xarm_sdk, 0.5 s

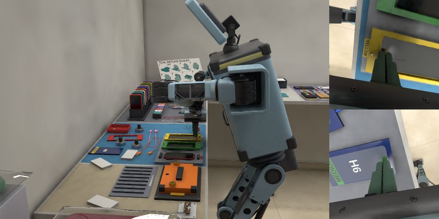R 226 -659 892, 1 -1 -100, -99 12 -1, 1. L 232 -108 895, -1 1 -100, 100 1 -1, 1. Base. Camera 170 1534 1486, 13 -95 -27, -99 -13 -2
right.set_servo_cartesian([226.2, -658.8, 891.5, -179.3, -0.3, -96.8])
right.set_gripper_position(5)
left.set_servo_cartesian([232.4, -107.7, 894.7, -179.7, -0.4, 90.5])
left.set_gripper_position(5)
base.move(0.0, 0.0, 0.0)

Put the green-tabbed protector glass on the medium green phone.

right.set_servo_cartesian([226.4, -658.9, 892.8, -179.4, -0.2, -96.7])
right.set_gripper_position(23)
left.set_servo_cartesian([232.4, -107.7, 893.7, -179.7, -0.4, 90.5])
left.set_gripper_position(113)
